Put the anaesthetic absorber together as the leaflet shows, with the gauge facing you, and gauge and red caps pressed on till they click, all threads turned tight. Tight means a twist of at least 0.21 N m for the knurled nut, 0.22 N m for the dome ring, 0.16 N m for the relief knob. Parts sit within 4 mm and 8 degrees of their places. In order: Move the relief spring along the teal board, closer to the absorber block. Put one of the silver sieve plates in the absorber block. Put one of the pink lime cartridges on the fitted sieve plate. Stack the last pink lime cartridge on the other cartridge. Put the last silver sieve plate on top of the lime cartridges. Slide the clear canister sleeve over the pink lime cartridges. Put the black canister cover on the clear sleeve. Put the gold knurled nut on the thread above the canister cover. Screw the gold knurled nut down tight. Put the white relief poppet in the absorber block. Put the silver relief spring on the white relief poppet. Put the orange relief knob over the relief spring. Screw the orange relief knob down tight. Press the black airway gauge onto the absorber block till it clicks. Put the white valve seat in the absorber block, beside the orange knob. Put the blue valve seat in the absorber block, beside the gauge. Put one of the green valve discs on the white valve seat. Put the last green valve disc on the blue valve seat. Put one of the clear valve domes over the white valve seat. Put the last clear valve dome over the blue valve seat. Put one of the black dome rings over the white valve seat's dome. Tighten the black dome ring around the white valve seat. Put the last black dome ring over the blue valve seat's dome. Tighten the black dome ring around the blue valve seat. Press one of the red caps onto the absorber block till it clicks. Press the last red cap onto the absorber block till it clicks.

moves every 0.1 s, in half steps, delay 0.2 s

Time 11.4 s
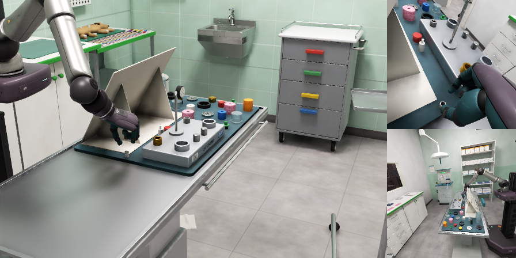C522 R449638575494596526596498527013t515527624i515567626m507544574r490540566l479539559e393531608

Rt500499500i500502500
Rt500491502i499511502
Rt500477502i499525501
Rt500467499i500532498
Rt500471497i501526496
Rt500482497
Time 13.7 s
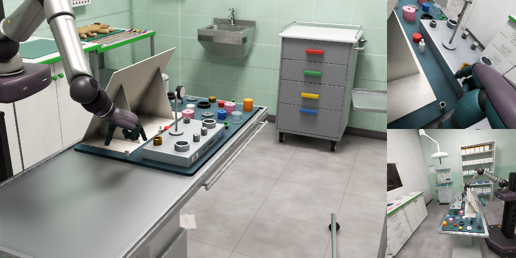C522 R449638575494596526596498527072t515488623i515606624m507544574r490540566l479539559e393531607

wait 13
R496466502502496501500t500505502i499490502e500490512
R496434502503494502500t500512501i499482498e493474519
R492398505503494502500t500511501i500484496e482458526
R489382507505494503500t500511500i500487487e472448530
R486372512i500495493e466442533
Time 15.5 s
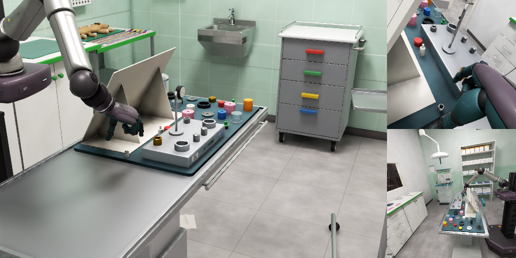C522 R448629576493596527596499529054t515497625i515588622m507544574r490540566l479539559e392527610

R481370519505494503500t500503497i500497493e464442537
R478370524505494503500t500506493
R475372529505494503500t500505493
R472372535505494503500t500504493
R468376541505494503500t500504492
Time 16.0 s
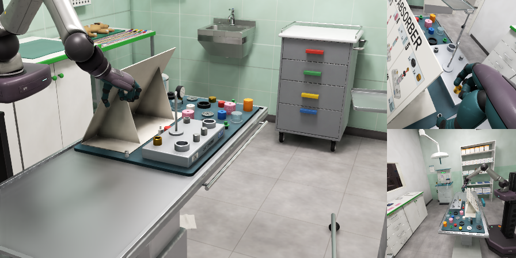C522 R444600580490595530594499533039t515509618i515581612m507544574r490540566l479539559e383514618

R465378549505494503500t500502501i501497500
R463382553505494503500t500499500i500499500e448452551
R460388558505494503500t500501497i500501500
R458396561505494503500i500501500
R461412561505494503500i500501500
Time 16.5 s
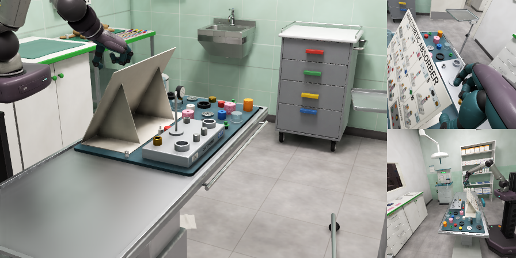C522 R437575591487594533593500537036t515512613i515581612m507544574r490540566l479539559e372503628

R465430554505494503500
R477456535
R487478518
hold
hold
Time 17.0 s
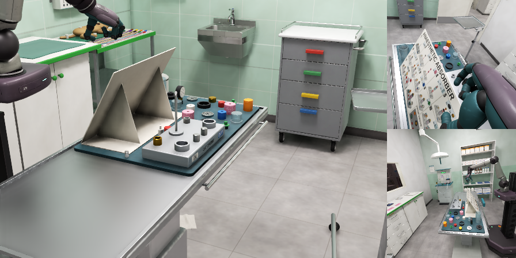C522 R432564599485593534592500540035t515512611i515581612m507544574r490540566l479539559e363497634

hold
hold
hold
hold
R496500500
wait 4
R498508499e502510501
R498526499e502526501
R497544501e502542501
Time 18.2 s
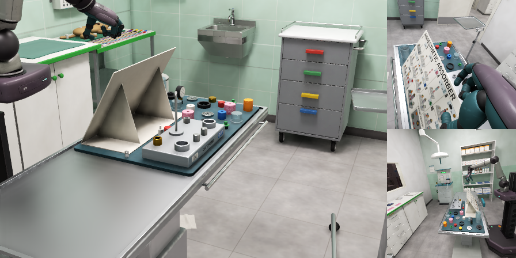C522 R431564599485593535592500540035t515512611i515581612m507544574r490540566l479539559e363498635

R497556501e502552501
R497556501e502554501
R497548501e500554500
R497530501e499538502
hold
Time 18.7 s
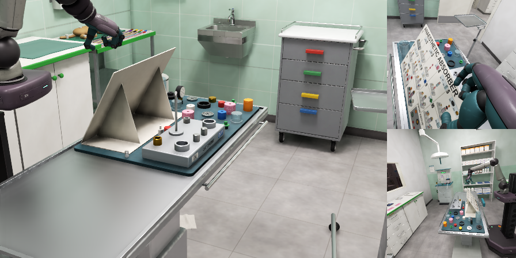C522 R431574599485593535592500540035t515512611i515581612m507544574r490540566l479539559e363508635

hold
hold
hold
B495498501
B483495505
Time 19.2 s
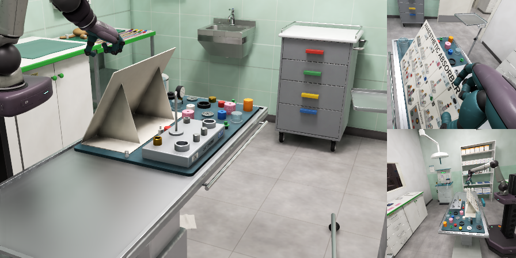C522 R431577599485593535592500540035t515512611i515581612m507544574r490540566l479539559e363510635

B469490509
B456486513
B448484515
B446483515
R503500499 B449484515
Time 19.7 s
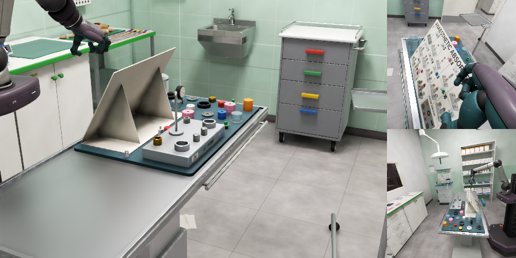C522 R411576603483593534590500544035t515512611i515581612m507544574r490540566l479539559e344510636

B456486513
B466489510
B480493506
B493497503
B498494502
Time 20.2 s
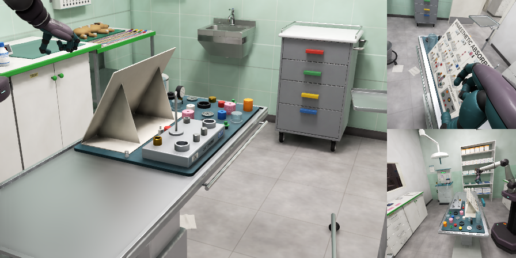C522 R393576606482593533588500547035t515512611i515581612m507544574r490540566l479539559e323510636

B496487505
B491477508
B487469511
B484461514
B481455517
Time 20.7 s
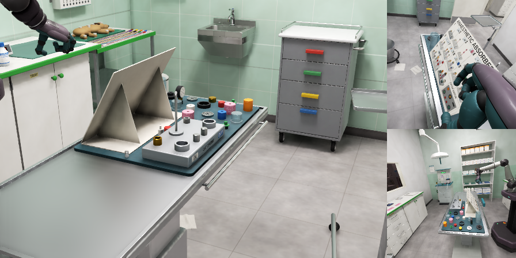C522 R390577600481593533587501549035t515512611i515581612m507544574r490540566l479539559e318510628

B480449520
B478445521
B477441522
B476438523
B475436524
